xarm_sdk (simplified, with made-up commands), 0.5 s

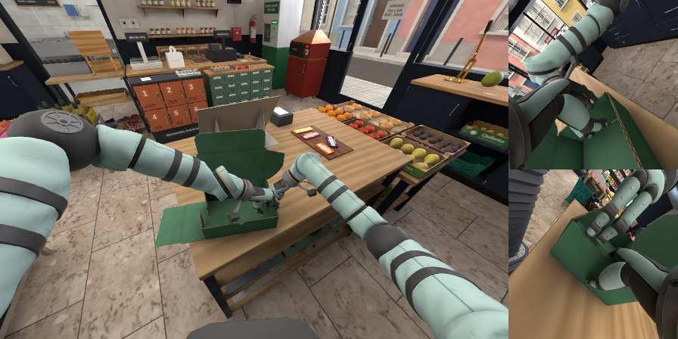R 506 -100 889, 0 6 -100, -12 99 6, 3, tips 12 40 103, 17 56 104, 2 57 102. L 445 -71 946, 5 -20 -98, -23 95 -21, 32, tips 13 -18 104, 18 -66 106, 4 -59 104. Base. Camera 119 -5 1418, 74 -5 -67, -6 -100 1
right.set_servo_cartesian([505.7, -100.2, 889.1, 176.8, 0.2, -173.3])
right.set_gripper_position(36)
right.move_thumb(12.0, 40.4, 103.1)
right.move_index(16.5, 56.2, 103.9)
right.move_middle(2.4, 56.7, 102.2)
left.set_servo_cartesian([445.5, -71.1, 945.5, -167.9, 0.1, -166.5])
left.set_gripper_position(342)
left.move_thumb(12.6, -17.5, 104.3)
left.move_index(18.0, -66.3, 105.9)
left.move_middle(3.6, -58.9, 104.1)
base.move(0.0, 0.0, 0.0)

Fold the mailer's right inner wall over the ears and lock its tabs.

right.set_servo_cartesian([506.7, -101.0, 884.1, 177.0, 0.1, -173.3])
right.set_gripper_position(0)
right.move_thumb(14.5, 54.4, 96.1)
right.move_index(17.5, 46.2, 101.4)
right.move_middle(3.4, 50.2, 99.7)
left.set_servo_cartesian([445.5, -70.2, 930.5, -169.7, 0.0, -166.5])
left.set_gripper_position(177)
left.move_thumb(12.2, -17.2, 104.6)
left.move_index(17.0, -50.4, 103.8)
left.move_middle(3.3, -64.7, 106.8)
base.move(0.0, 0.1, 0.0)
